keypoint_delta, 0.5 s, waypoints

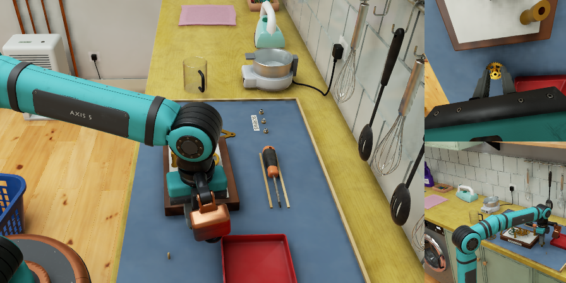R -27 640 574, 0 100 0, 98 0 21, 23. Camera 694, 0 61 80, 100 -1 0

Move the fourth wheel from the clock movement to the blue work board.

R502441516499500505500500496
